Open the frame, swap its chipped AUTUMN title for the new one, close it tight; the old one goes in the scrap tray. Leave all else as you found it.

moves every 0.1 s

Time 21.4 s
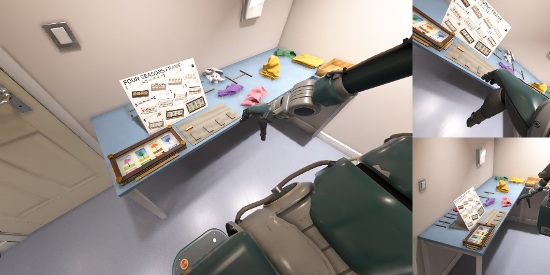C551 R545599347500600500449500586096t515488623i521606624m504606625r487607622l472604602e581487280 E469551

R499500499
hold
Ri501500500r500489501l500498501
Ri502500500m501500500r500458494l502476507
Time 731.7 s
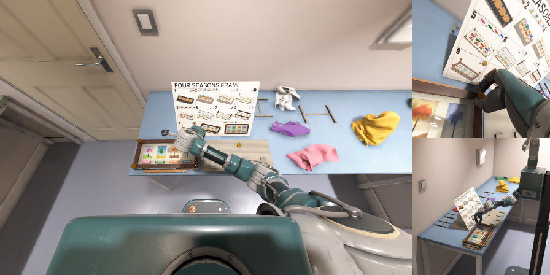C562 R483665337500600500531500595016t516533625i523560625m506567627r490541564l479540557e550625276 E500562

R500500498500481500500t500498500i500502500m500502499
R500500498500469500500t500497500i500503500m500503500
R500499498501456500500t500496500i500504500m500503500e545481512
R500499498501448500500t499493500i500507500m500504500r500500501l500500501
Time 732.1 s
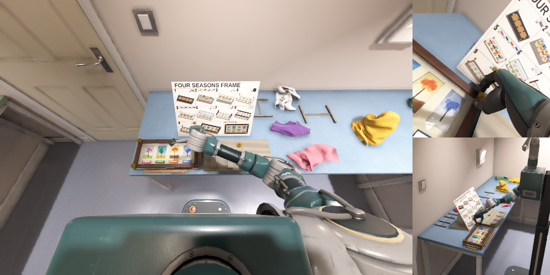C562 R484665337501600500488500599021t516530625i523563625m506569626r490541563l479540557e563620279 E500562

R501500498500446500500m500501499r500500502
R500500498500448500500m500499499
R500500498500451500500t499497500r500500502l500500501
R501500499499453500500t498497500
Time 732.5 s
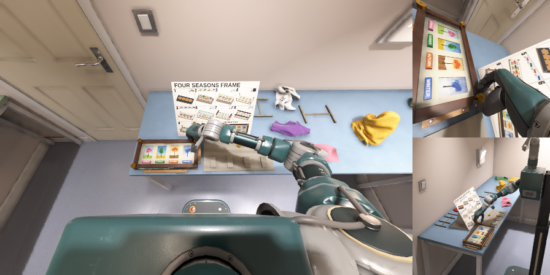C562 R484665336501600500422501563029t516525624i523569625m506570625r490540565l479540559e577606289 E500562

R502500500499457500500m500499500l500499501
R502500500500461501500t499500500
R501501500500462500500t500501500e490477523
R500501500500461500500
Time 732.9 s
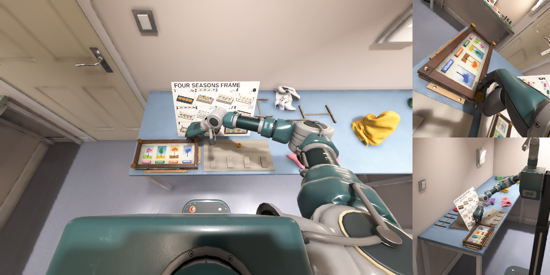C562 R485665337501600501400501500030t515524624i523569625m506569625r490540566l478539560e577592301 E500562

R500501500499460500500i501499500
R500501500499456499500
R499500500500450499500
R499500500500447499500
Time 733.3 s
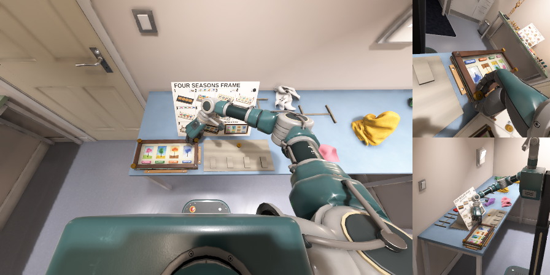C562 R485665337500600501423500436029t515524624i524569626m506568625r490540566l478539560e564591307 E500562

R499500501499447499500i499500500e446492519
R500501501499447498500
R502501500500446498500i501496499m500502501
R504501500501446498500i501494499e448489507
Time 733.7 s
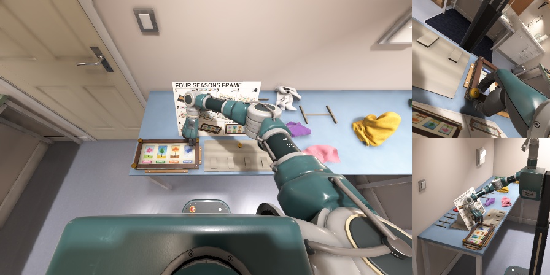C562 R483665337498600500492500400032t515524624i520573626m506569626r490540566l478539560e543588313 E500562

R508501501501446497500i503494499m500501500
R511500503501455497500i504493499m500499500
R514501505501468496500i506493499
R507501502501482499500i503497500
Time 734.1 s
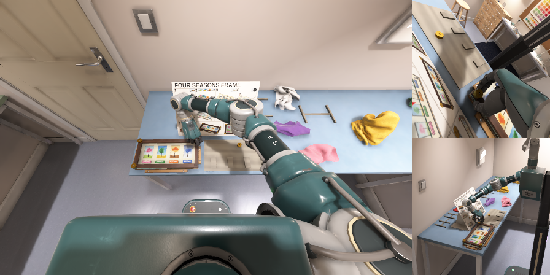C562 R485665338499600499547500412028t515524624i524567625m506568625r490540566l478539560e529585315 E500562

R500501500501493499500m500501500
R498501499501498499500i501500500
Ri500502500
Rt500501500i499500500
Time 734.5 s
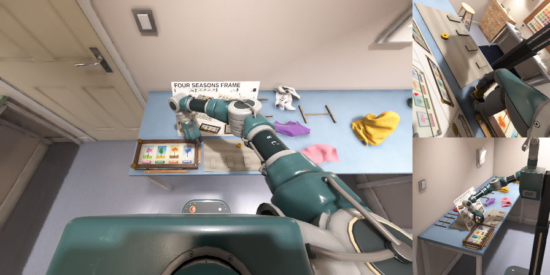C562 R485665338500600499550499413029t515524624i525568625m506568625r490540566l478539560e528584314 E500562

Rt500506500i499500500
R499500499501501500500i499500500
R498500499501503500500t500505500
R498501499501506500500t501503499i499497500m500499500
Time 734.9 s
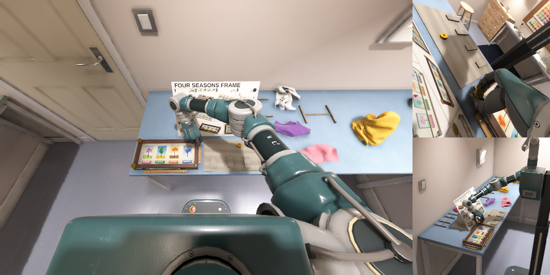C562 R485665338500600500548500412024t515530624i524569625m506569625r490540566l478539560e528584314 E500562

R499501499500515500500t501510496i499493498m500494498r500500498l501501498
R500501499500526500500t502518493i499488497m500490497r500500497
R500500498501537500500t502520492i498487496m500490496l501500497
R499500497501546501500i497487496m499490496r500500497l500500497
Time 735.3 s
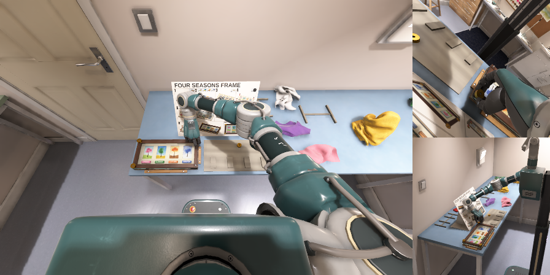C562 R485665338501600500506500400017t511534622i525565625m506567624r490540563l479539557e534587314 E500562

R498500497501551501500t507519493m499489496r500500497e545510495
R497500497501553502500t508519493i497490497m499487496r500500497l501500498
R494499497501554502500t509519493i497493498r500500497l501501498
R494500498500554501500e550509483
